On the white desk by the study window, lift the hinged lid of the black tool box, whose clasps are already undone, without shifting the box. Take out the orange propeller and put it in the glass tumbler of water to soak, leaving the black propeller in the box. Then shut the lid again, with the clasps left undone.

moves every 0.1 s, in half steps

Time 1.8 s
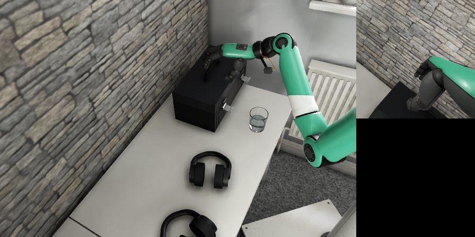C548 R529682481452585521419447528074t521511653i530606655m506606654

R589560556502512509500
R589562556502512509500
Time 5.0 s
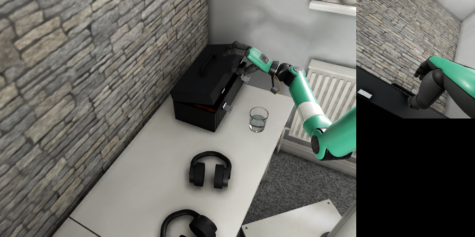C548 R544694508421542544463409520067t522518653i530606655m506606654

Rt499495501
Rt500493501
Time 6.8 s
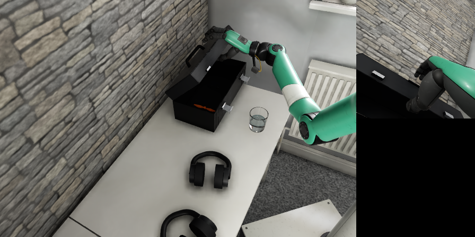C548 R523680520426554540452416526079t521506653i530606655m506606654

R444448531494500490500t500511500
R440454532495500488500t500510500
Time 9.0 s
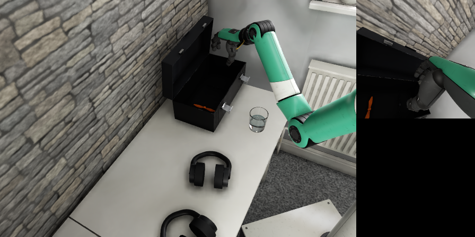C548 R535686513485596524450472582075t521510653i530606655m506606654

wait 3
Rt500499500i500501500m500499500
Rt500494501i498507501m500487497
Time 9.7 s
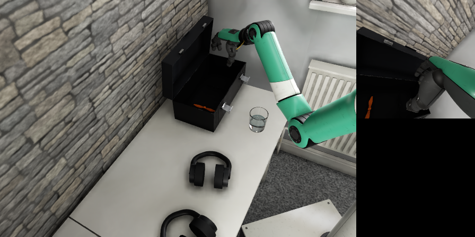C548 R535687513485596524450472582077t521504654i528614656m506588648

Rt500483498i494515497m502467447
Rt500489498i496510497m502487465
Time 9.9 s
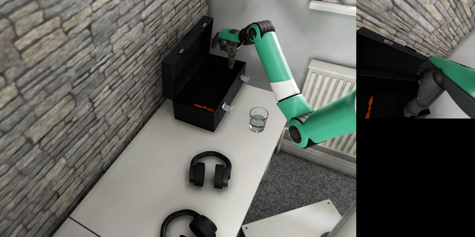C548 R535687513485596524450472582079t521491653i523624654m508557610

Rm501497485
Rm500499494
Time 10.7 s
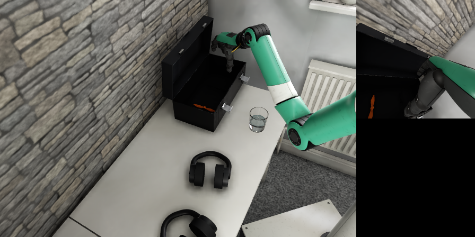C548 R533691511488597522458475587069t521497653i521617654m508555593

R471576470488542499500t500513500i500486500
R464588464488550499500t500513500i500487496
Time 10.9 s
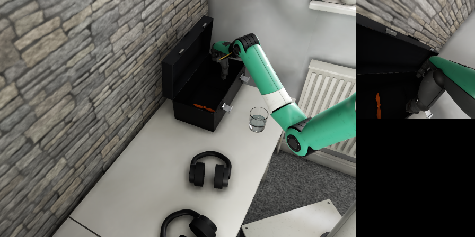C548 R529701507491598518474480594056t521505653i521608654m508555593

R462594463486554498500t501512496i501488490
R464598464486554498500t502513488i503487482
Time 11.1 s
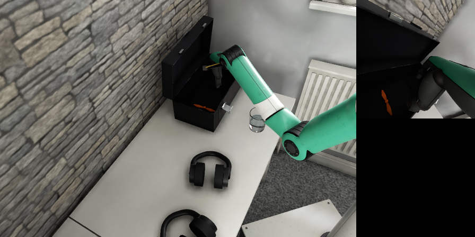C548 R525712503495599514494486599043t522513651i522599647m508555593

R467596467486554498500t502511483i503489485
R474600475485554500500t501508485i502490491
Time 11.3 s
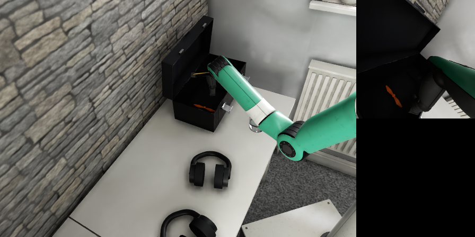C548 R522723499498600509514491599031t524521639i524591636m508555593

R481602485485552500500t501508491i502490498
R491602494486548498500t500511496i501494500
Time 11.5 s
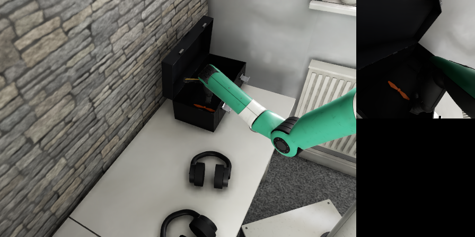C548 R521734498499600504534496594024t524526634i525585635m508555593

R497594497490540499500t500510498i501495500
R498578500494524500500i500497500
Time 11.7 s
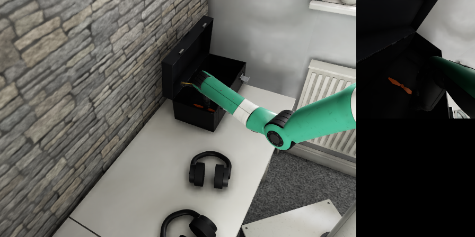C548 R521744498500600500546500589016t524532633i526583635m508555593

R500560500498510500500t500501500
R502538500t501500500
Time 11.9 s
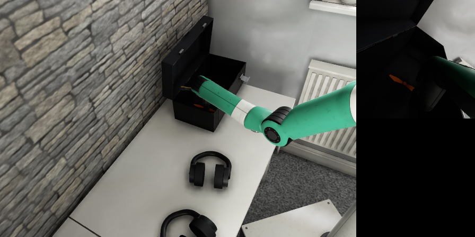C548 R521750498501600500548500588014t524533633i526581636m508554593

R500522500t500501500
R500510500t500500499i500498499
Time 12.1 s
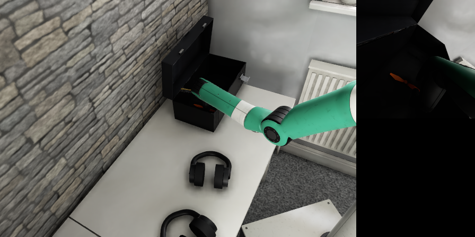C548 R521752498500600500548500588013t524534633i526581635m509554593

Rt500502499i501496499m500500498
Rt499500500i500499500m500500501
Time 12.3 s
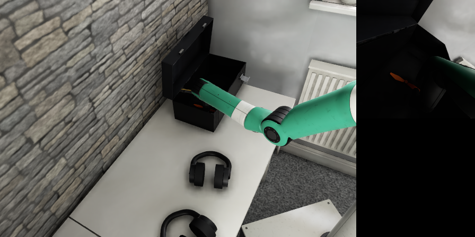C548 R521752498500600500548500588012t524534632i526579635m509554592

Rt500502500i500499500m500500499
R500502500t500501501i500502501m500500501
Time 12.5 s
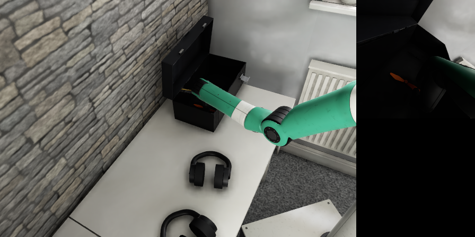C548 R521752498500600500548500588011t524535633i526579635m509554592

R500512502i500502500
R500522502
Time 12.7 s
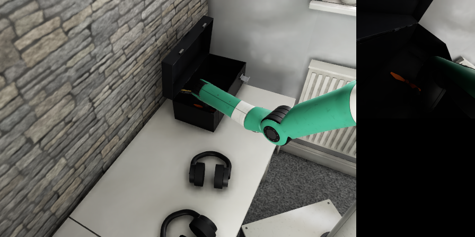C548 R521754498500600500548500588012t524535633i526580635m509554593

R500522502
R500518500
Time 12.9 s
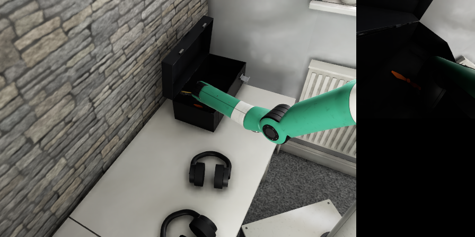C548 R521757498500600500548500588012t524536634i526581635m509554593

R500514498
R500508500
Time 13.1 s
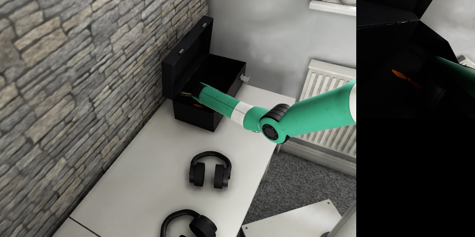C548 R521758498500600500548500588012t524536634i526581635m509554593

hold
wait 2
Rt500505500i500496501
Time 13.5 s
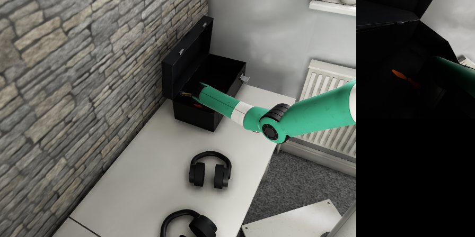C548 R521758498500600500548500588011t524536633i526580635m509554593

hold
Ri500496501
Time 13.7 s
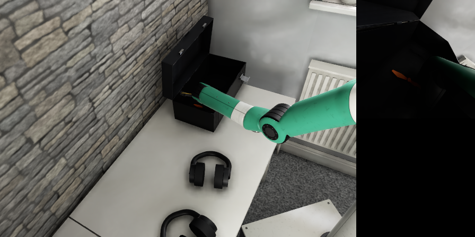C548 R521758498500600500548500588006t524540633i526577635m509554593

Rt500502500i501495500
Rt500502500i501495500
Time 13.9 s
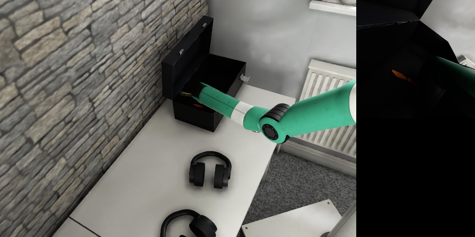C548 R521758498500600500548500588003t524541634i527575635m509554593

Rt500502500i501495500
Rt500503500i500496501
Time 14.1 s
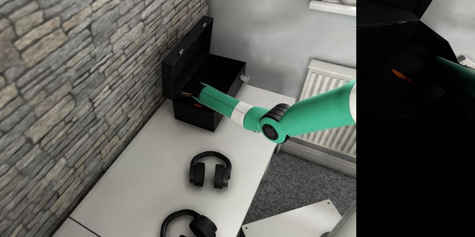C548 R521758498500600500548500588002t524541634i527572635m509554593

Rt500500499i499500500
R500504498t500502498i500498499m500500497
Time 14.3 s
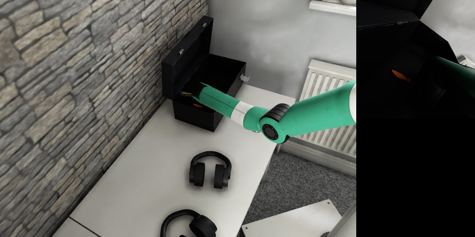C548 R521758498500600500548500588002t524541634i527572635m509554593

R500504498m500499496
Rt501504499i501497499
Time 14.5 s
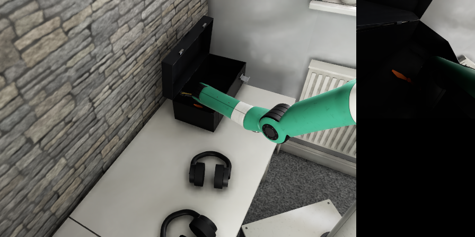C548 R521758498500600500548500588001t524541633i527572635m509554590

Rm500500496
Rm500500496
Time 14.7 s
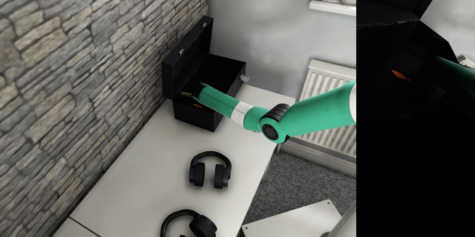C548 R521758498500600500548500588001t524542633i527572635m509554587

Rm500500496
Rm500500496
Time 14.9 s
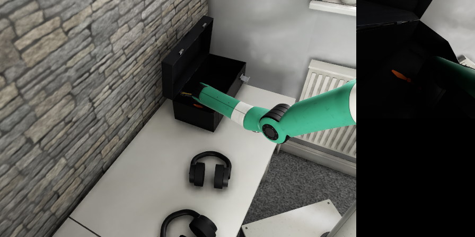C548 R521758498500600500548500588001t524542633i527572635m509554585

R500496500
R500490500m500501497
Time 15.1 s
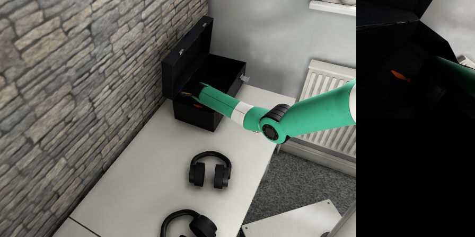C548 R521758498500600500548500588001t524542633i527572635m509554583

R500476498
R502456499
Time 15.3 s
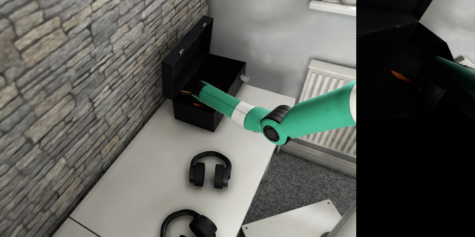C548 R521754498500600500548500588001t524542633i527572635m509555582

R507434496
R514416495
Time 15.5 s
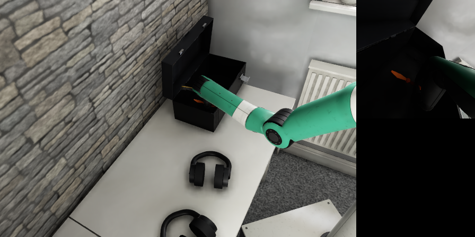C548 R522746497500600501548500588001t524542633i527572635m509555581

R519406490
R519402490499498498500
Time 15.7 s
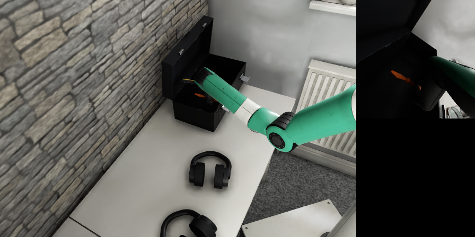C548 R524735496500600501548499588001t524542633i527572635m509555581

R524406488498494491500
R535408484496490483500
